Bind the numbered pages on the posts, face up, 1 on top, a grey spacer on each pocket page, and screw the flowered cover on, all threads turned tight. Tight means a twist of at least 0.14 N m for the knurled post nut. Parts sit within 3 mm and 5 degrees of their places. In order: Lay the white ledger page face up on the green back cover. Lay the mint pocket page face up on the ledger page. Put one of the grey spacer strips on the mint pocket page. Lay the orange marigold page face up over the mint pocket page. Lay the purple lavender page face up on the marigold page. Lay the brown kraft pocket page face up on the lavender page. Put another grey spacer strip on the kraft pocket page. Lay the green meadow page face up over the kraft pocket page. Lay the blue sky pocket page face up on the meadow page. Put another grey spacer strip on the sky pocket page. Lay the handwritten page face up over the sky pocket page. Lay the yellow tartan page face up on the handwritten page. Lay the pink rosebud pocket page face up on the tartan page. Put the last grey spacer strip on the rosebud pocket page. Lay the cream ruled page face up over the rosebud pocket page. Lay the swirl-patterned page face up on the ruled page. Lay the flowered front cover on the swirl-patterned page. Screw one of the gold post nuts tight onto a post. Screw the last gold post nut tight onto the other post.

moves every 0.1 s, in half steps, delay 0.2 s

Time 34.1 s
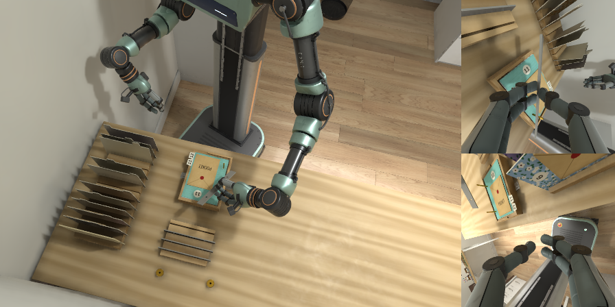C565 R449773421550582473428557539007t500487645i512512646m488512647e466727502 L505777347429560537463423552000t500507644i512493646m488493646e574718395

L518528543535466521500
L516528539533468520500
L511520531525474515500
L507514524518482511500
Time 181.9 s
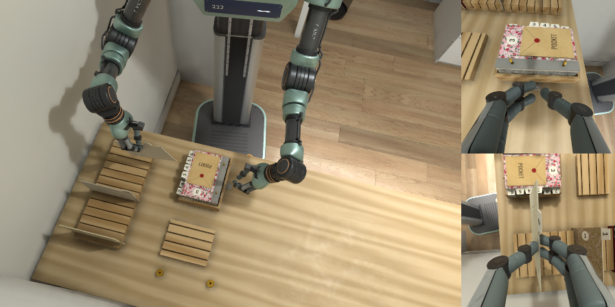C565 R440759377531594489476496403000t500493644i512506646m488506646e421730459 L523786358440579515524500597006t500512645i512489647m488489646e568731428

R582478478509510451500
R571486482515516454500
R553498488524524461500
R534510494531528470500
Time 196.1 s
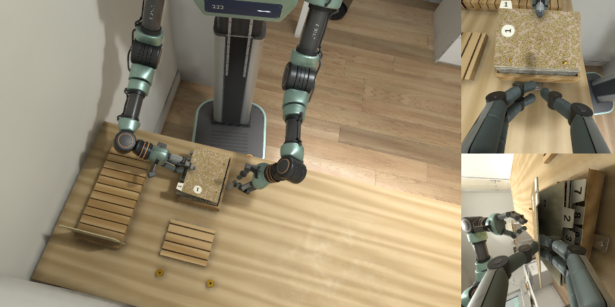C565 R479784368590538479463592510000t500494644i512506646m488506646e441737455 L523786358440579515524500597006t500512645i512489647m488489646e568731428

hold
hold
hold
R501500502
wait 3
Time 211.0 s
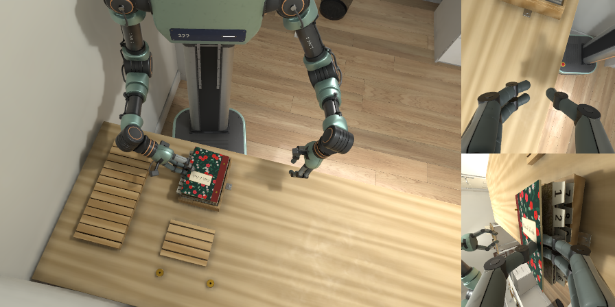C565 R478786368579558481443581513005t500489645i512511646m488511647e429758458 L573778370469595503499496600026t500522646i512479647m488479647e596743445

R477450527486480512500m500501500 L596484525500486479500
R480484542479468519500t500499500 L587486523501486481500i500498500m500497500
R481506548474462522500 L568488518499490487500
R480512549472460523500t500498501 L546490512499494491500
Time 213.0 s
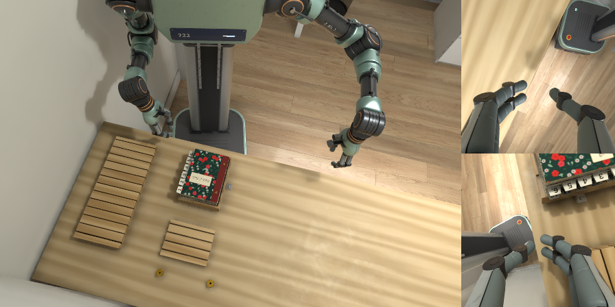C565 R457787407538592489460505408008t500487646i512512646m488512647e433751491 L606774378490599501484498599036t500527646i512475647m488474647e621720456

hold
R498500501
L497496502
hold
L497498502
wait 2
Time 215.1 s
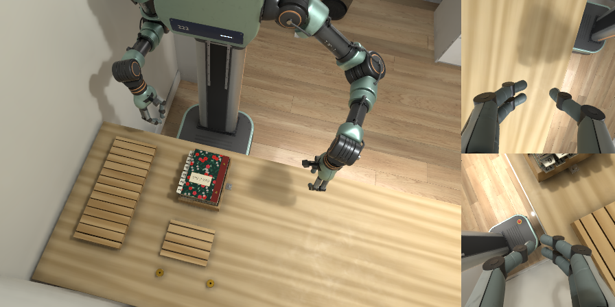C565 R447787421534592479438506422008t500487646i512512646m488512647e445751509 L583774355490599503510498600036t500527646i512475647m488474647e618720426

B494514421
B494514420
R499498503 B494514417
B493515416
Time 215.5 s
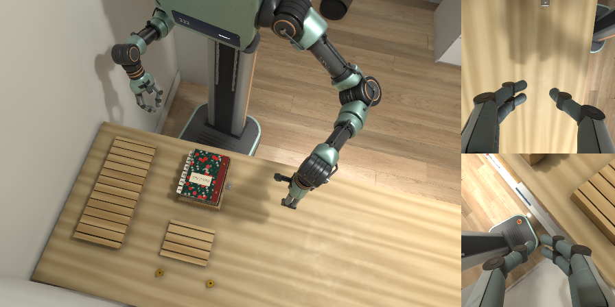C565 R442787435529592473422506437008t500487646i512512646m488512647e459751521 L560774341491599505531497595036t500527646i512474647m488474647e610720403

B493515416
B493516414
B493515414
B493515414
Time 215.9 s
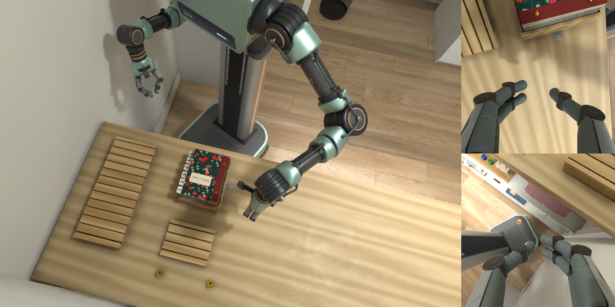C565 R439787451521592466409506458008t500487646i512512646m488512647e477751530 L530774331493599507553497584036t500527646i512474647m488474647e594720379

B494515414
B494515419
B494514419
B494513424
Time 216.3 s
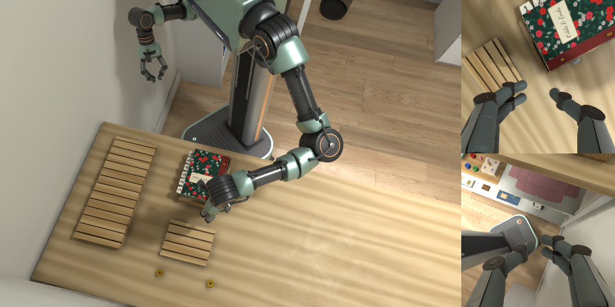C565 R441787468512592462402506482008t500487646i512512646m488512647e497751535 L499774329495599509573497568036t500527646i512474647m488474647e573720359

B494513426
B494513430
B495512435
B495511439
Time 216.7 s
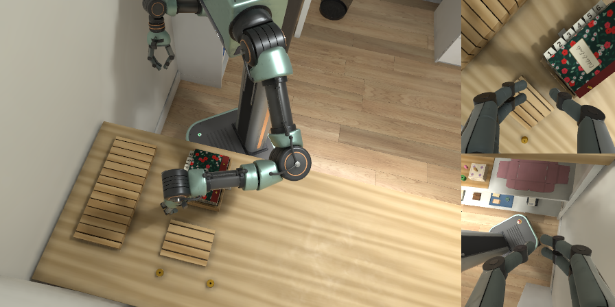C565 R447787483503592460400506505008t500487646i512512646m488512647e516751535 L471774334497599510587497550036t500527646i512474647m488474647e550720346

B495509445
B496508452
B497507457
B497506465
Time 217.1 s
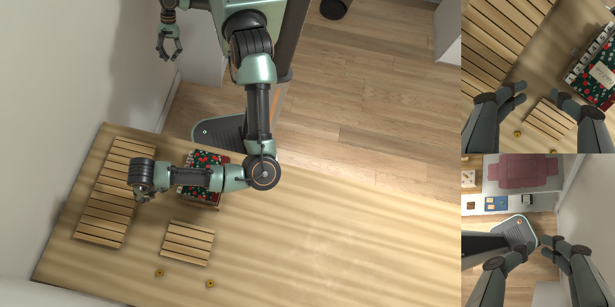C565 R453787493496592460403506523008t500487646i512512646m488512647e531751532 L450774342499599510594497533036t500527646i512474647m488474647e530720340

B497505470
B498504478
B499503485
B499502492
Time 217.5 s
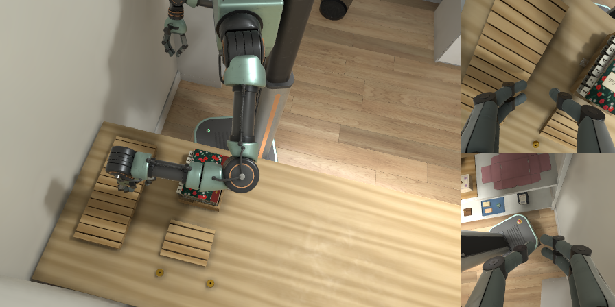C565 R458787499492592461406506534008t500487646i512512646m488512647e540751529 L438774349500599510597497523036t500527646i512474647m488474647e517720338

hold
hold
hold
L506502487497502499500
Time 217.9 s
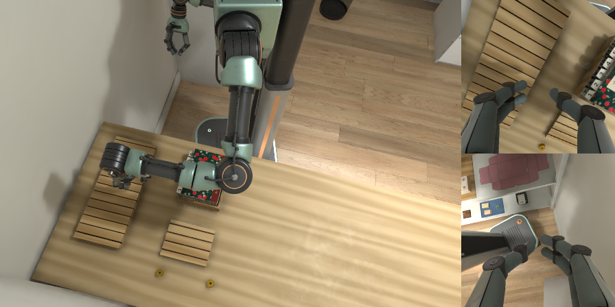C565 R459787500490592461407506537008t500487646i512512646m488512647e542751528 L435774351501599510598497520036t500527646i512474647m488474647e514720338

L512506470495504496500
L521514444492508493500
L529520426489510493500
L532524412488512491500
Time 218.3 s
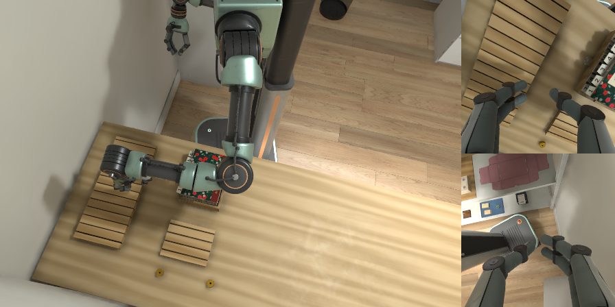C565 R459787500490592461407506537008t500487646i512512646m488512647e542751528 L436775348502600508598497519036t500527646i512474647m488474647e515718337

L533524409488512491500
L534526407489508493500
L534524407491504496500
L534524404493498500500
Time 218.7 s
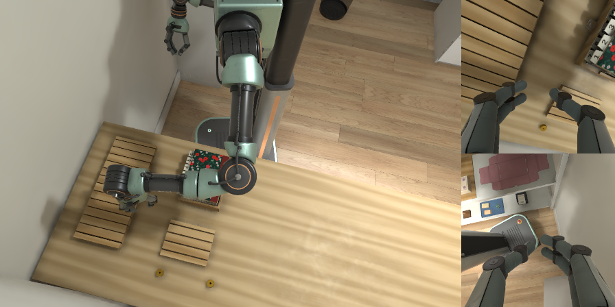C565 R459787500490592461407506537008t500487646i512512646m488512647e542751528 L442779332508600501599492512036t500527646i512474647m488474647e517713334

L532524403496492505500
L531524406500486507500
L531524406502484511500
L527522408503482512500
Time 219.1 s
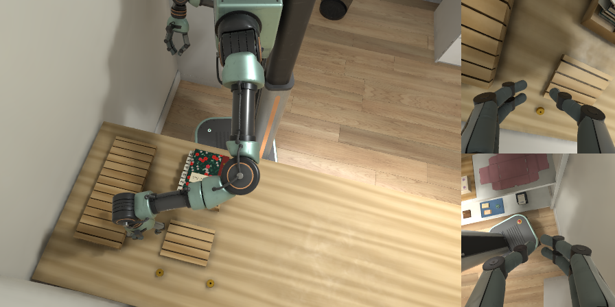C565 R459787500490592461407506537008t500487646i512512646m488512647e542751528 L450786309509599496599491512036t500527646i512474647m488474647e518707332

L526520413502482511500
L520516435502486508500
L515510459501492506500
L508504482
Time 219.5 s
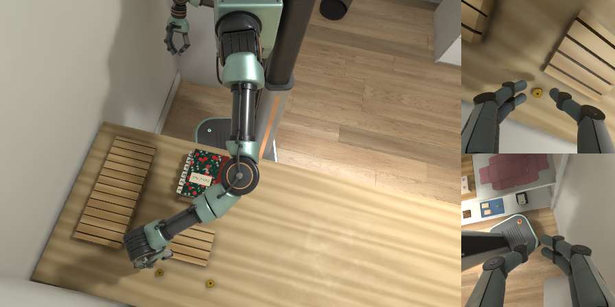C565 R459787500490592461407506537008t500487646i512512646m488512647e542751528 L456791289502600499597498525036t500527646i512474647m488474647e517708332

L504498495
L501496502
hold
hold
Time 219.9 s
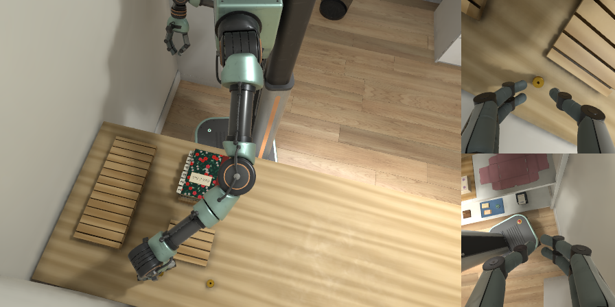C565 R459787500490592461407506537008t500487646i512512646m488512647e542751528 L458793283499600500596500528036t500527646i512474647m488474647e515710333

hold
L499498503
hold
hold
hold
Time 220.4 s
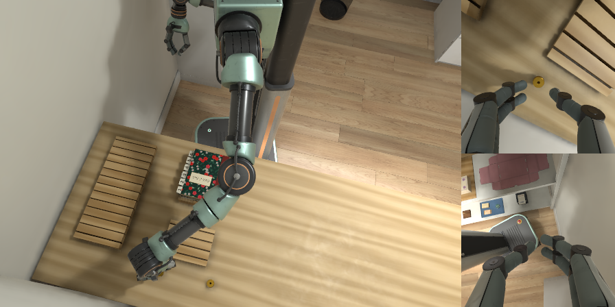C565 R459787500490592461407506537008t500487646i512512646m488512647e542751528 L457793283500600500596500528036t500527646i512474647m488474647e515710333

L502508503
L504522502
L503536501
L503544501499498498500
L502540503
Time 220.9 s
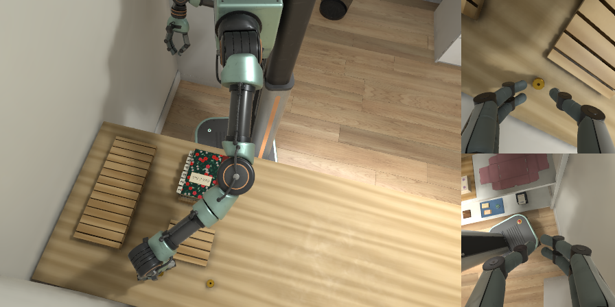C565 R459787500490592461407506537008t500487646i512512646m488512647e542751528 L457795283500600500596500528036t500527646i512474647m488474647e514712334

L502528503
L501512502
hold
L504502502t500495500i500505500m500505500
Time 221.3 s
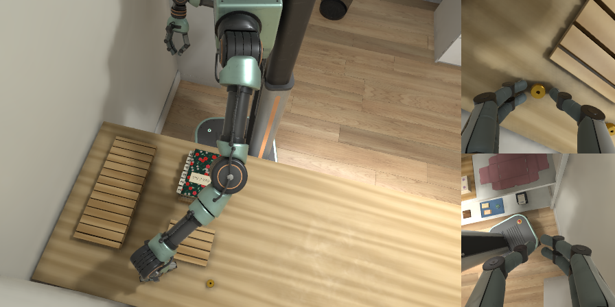C565 R459787500490592461407506537008t500487646i512512646m488512647e542751528 L457804283500600500596500529036t500527646i512474647m488474647e510718337

hold
Lt500495500m500505500
Lt500494500i500505500m500505500
Li500505500m500505500
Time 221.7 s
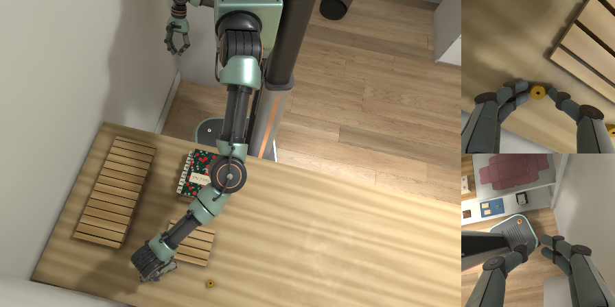C565 R459787500490592461407506537008t500487646i512512646m488512647e542751528 L458804283500600500596500529030t500525646i512477647m488477646e509719337

Lt500494500i500505500m500505500
Lt500494500i500505500m500505500
Lt500494499i500505500m500505500
Lt500496499i500505500m500505500
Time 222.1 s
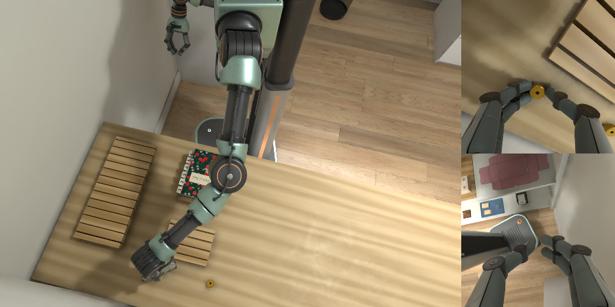C565 R460787500490592461407506537008t500487646i512512646m488512647e542751528 L458804283501600500596499529021t500521646i512483646m488483647e509719338

Lt500495498i500502499m500502499
L499502503501500502500t500489496i500506497m500506497
Lt500483493i500510496m500510496
L498492504t500482493i500511496m500511496
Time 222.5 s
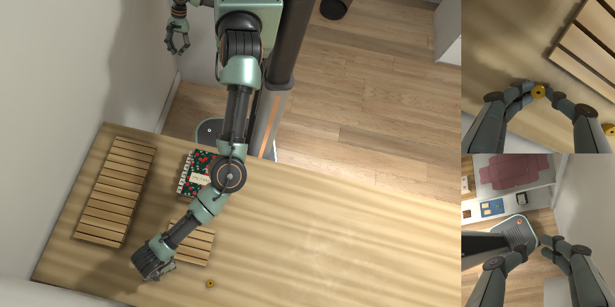C565 R460787500490592461407506537008t500487646i512512646m488512647e542751528 L458804283501600500596499529016t500519646i512486647m488486647e509719338

L495474507498496501500t500484493
L491448512498490501500t500485494i500512495m500512495
L486422524498486501500
L472416544501482502500
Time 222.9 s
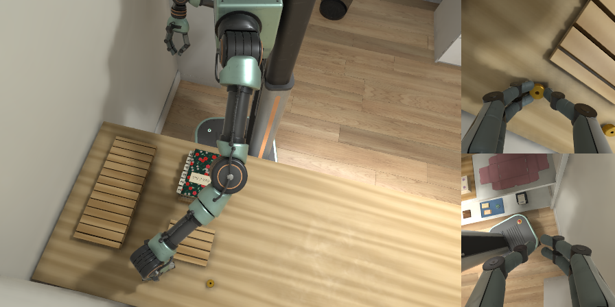C565 R459787500490592461407506537008t500487646i512512646m488512647e542751528 L457802284500600500595500530014t500516645i512486646m488486646e511717337

L456434567501480502500
L442458580501480502500
L439474586500482500500
L440482592500480500500
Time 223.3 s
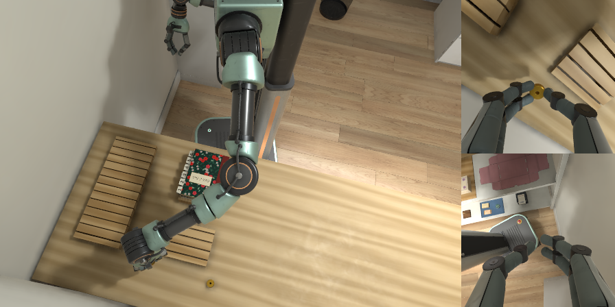C565 R460787500490592461407506537008t500487646i512512646m488512647e542751528 L451788292500600499591501541013t500516645i512486646m488486646e517706331

L451486598500480500500
L468486604501480502500
L487486609499480503500
L509488611499482503500
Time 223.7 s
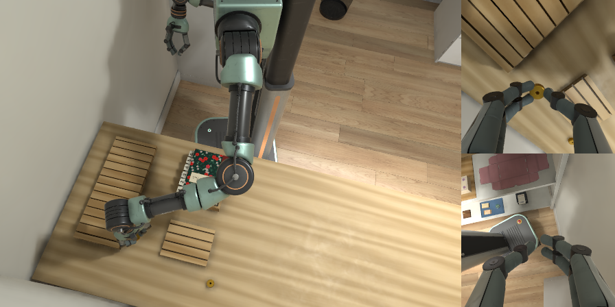C565 R459787500490592461407506537008t500487646i512512646m488512647e542751528 L438784311500600499584501554013t500516645i512486646m488486646e514713334

L527490611500482500500
L540492604502484499500
L543492602503484501500
L546492603501484502500
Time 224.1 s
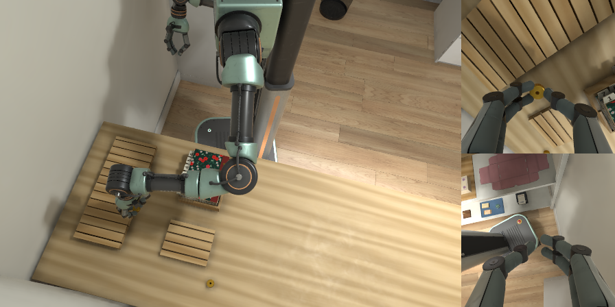C565 R459787500490592461407506537008t500487646i512512646m488512647e542751528 L438782334499600498576502565013t500516645i512486646m488486646e518714335

L547492605500484500500
L546492603500484500500
L546492603500484500500
L545492601500484500500
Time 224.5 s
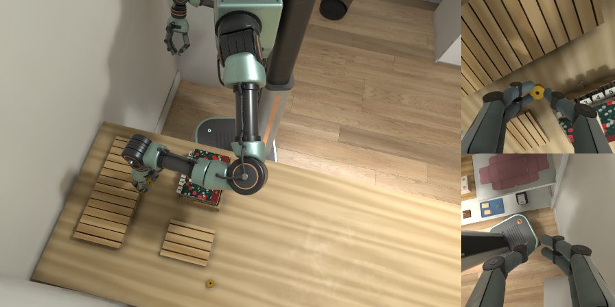C565 R459787500490592461407506537008t500487646i512512646m488512647e542751528 L448780356499600497568503573013t500516645i512486646m488486646e523711334

L543494598502486499500
L536494583500488500500
L529494562500490500500
L518496538
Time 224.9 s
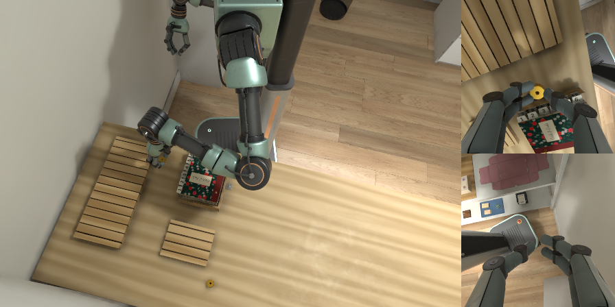C565 R459787500490592461407506537008t500487646i512512646m488512647e542751528 L457779377499600497560503580013t500516645i512486646m488486646e529730347

hold
hold
hold
hold
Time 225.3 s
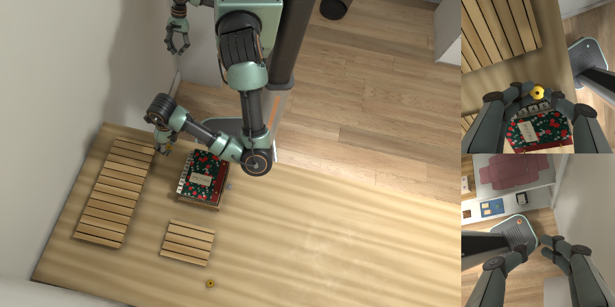C565 R459787500490592461407506537008t500487646i512512646m488512647e542751528 L461779386499600497556503583013t500516645i512486646m488486646e533742361

hold
L503500501
hold
hold
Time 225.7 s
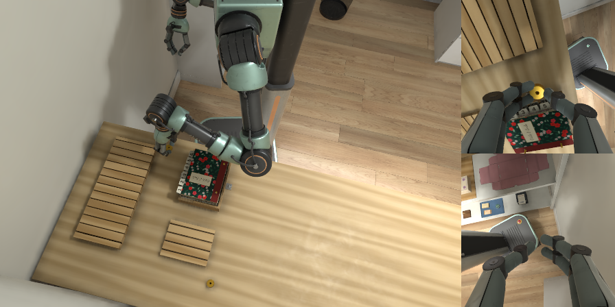C565 R459787500490592461407506537008t500487646i512512646m488512647e542751528 L460779386499600497556503583013t500516645i512486646m488486646e533742361

hold
B497501500
B487504500
B474508501
B460512502
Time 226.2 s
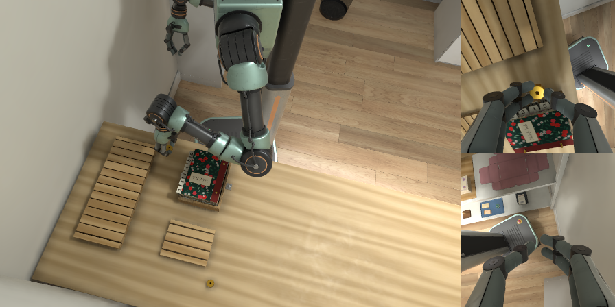C565 R460787500490592461407506537008t500487646i512512646m488512647e543751527 L461779386499600497556503583013t500516645i512486646m488486646e533742360

B450515502
B443517502
B440518502
B442518503
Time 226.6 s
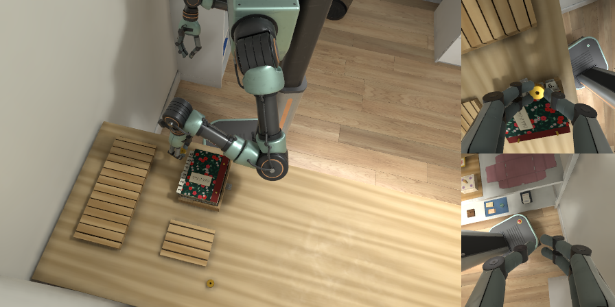C565 R474787496491592461407506536008t500487646i512512646m488512647e558751524 L476779382499600497556503583013t500516645i512486646m488486646e549741356

B447516503
B454514502
B465511501
B478507501
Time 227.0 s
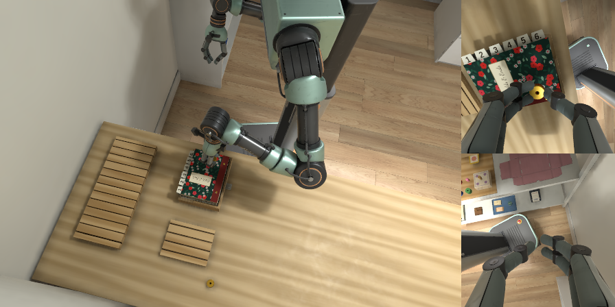C565 R500787489491592461407505536008t500487646i512512646m488512647e582751518 L502779375499600497555503583013t500516645i512486646m488486646e574742351

hold
hold
hold
hold
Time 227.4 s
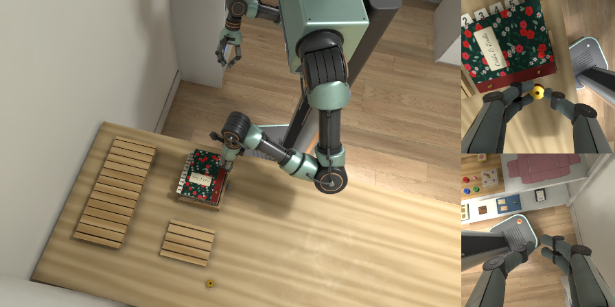C565 R511787486490592461407505535008t500487646i512512646m488512647e592751516 L514779372498600498555503583013t500516645i512486646m488486646e586742349

hold
hold
hold
hold
